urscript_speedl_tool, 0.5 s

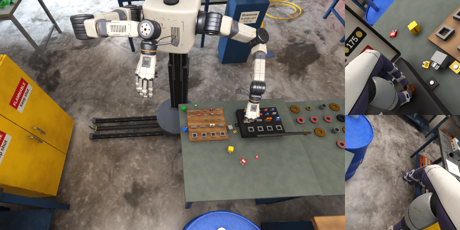R -111 639 524, 0 100 0, -22 0 -98, 96, tips 15 -12 123, 21 106 124, 4 106 125, -13 107 122, -28 104 102. L 420 1062 574, 1 100 1, 17 -1 99, 0, tips 14 -35 124, 17 -57 125, 7 -43 67, -9 -40 59, -21 -39 54. Base. Camera 2019, -3 86 50, 100 4 0

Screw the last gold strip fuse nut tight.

speedl(in_tool([0.000, 0.000, 0.000, 0.00, 0.00, 0.00]), a=5) # right
rq_move(0) # right
set_thumb([0.000, 0.000, 0.000]) # right
set_index([0.000, 0.000, 0.000]) # right
set_middle([0.000, 0.000, 0.000]) # right
set_ring([0.000, 0.000, 0.000]) # right
set_little([0.000, 0.000, 0.000]) # right
speedl(in_tool([-0.002, -0.001, -0.001, 0.01, -0.01, 0.67]), a=5) # left
rq_move(254) # left
set_thumb([-0.001, 0.007, 0.002]) # left
set_index([-0.001, -0.006, 0.003]) # left
set_middle([0.000, -0.002, -0.005]) # left
set_ring([-0.001, -0.002, -0.003]) # left
set_little([0.000, -0.001, -0.002]) # left
set_base([0.000, 0.000, 0.000])
